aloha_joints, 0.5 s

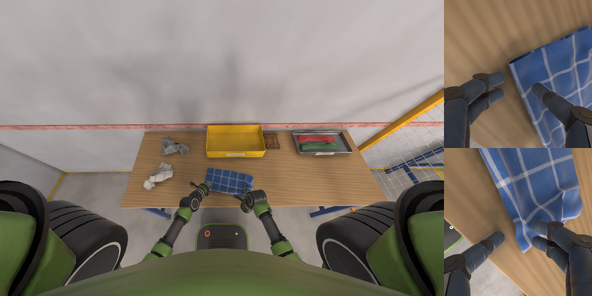R joints -17 -26 102 15 -79 38, 324 -148 32, 49 -7 -87, 76 -44 47, 33, tips 0 -25 145, 12 25 146, -12 24 147. L joints -20 -26 95 37 -14 129, 377 102 32, 34 -7 -94, 74 -59 31, 33, tips 0 26 146, 12 -25 147, -12 -25 147. Torso joints 837. Base. Head 0 58. Camera 99 0 978, 53 0 -85, 0 -100 0
[-0.356, -0.447, 1.663, 0.643, -0.248, 2.245, 0.26, 0.000, 0.026, 0.146, 0.012, -0.025, 0.147, -0.012, -0.025, 0.147, -0.299, -0.447, 1.785, 0.260, -1.385, 0.663, 0.26, 0.000, -0.025, 0.145, 0.012, 0.025, 0.146, -0.012, 0.024, 0.147, 0.837, 0.000, 0.000, 0.000, -0.001, 1.014]

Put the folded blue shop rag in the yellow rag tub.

[-0.353, -0.489, 1.811, 0.492, -0.399, 2.375, 0.30, 0.000, 0.028, 0.146, 0.012, -0.027, 0.147, -0.012, -0.027, 0.147, -0.271, -0.485, 1.919, 0.318, -1.483, 0.742, 0.30, 0.000, -0.028, 0.145, 0.012, 0.026, 0.146, -0.012, 0.026, 0.147, 0.837, 0.000, 0.000, 0.000, -0.001, 1.013]
